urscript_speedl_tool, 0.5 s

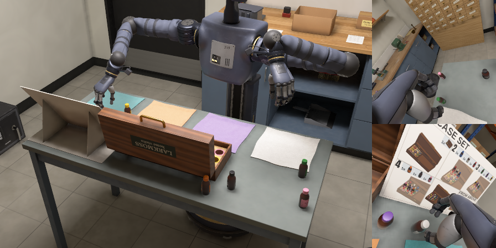R -392 970 1628, 1 100 0, -71 0 -71, 38, tips 15 20 124, 24 73 126, 6 73 125, -10 41 66, -21 39 59. L 328 763 1301, 0 100 0, -25 0 97, 36, tips 15 -22 125, 21 -73 125, 4 -73 125, -13 -73 122, -28 -74 110. Base. Camera 1885, -1 56 83, 100 1 0

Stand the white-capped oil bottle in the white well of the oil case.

speedl(in_tool([-0.002, 0.001, 0.056, 0.00, 0.00, 0.00]), a=5) # right
rq_move(155) # right
set_thumb([0.000, 0.000, 0.000]) # right
set_index([0.000, 0.000, 0.000]) # right
set_middle([0.000, 0.000, 0.000]) # right
set_ring([0.000, 0.000, 0.000]) # right
set_little([0.000, 0.000, 0.000]) # right
speedl(in_tool([0.000, 0.000, 0.000, 0.00, 0.00, 0.00]), a=5) # left
rq_move(158) # left
set_thumb([0.000, 0.000, 0.000]) # left
set_index([0.000, 0.000, 0.000]) # left
set_middle([0.000, 0.000, 0.000]) # left
set_ring([0.000, 0.000, 0.000]) # left
set_little([0.000, 0.000, 0.000]) # left
set_base([0.000, 0.000, 0.000])
